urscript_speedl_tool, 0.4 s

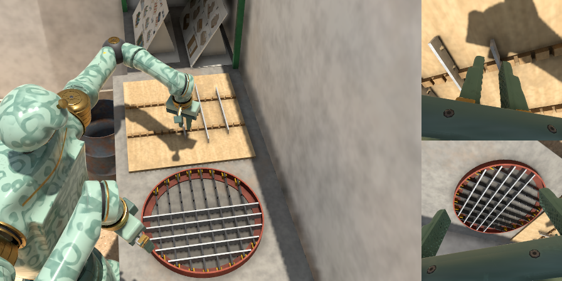R -158 865 501, 14 96 24, -80 -3 60, 110. L -58 1086 1076, 5 99 11, -93 0 36, 20. Base. Camera 1176, 2 74 68, 100 -3 0

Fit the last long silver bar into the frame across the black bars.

speedl(in_tool([0.000, 0.000, 0.000, 0.00, 0.00, 0.00]), a=5) # right
rq_move(0) # right
speedl(in_tool([-0.197, 0.112, 0.023, -0.06, 0.16, -0.71]), a=5) # left
rq_move(209) # left
set_base([0.000, 0.000, 0.000])
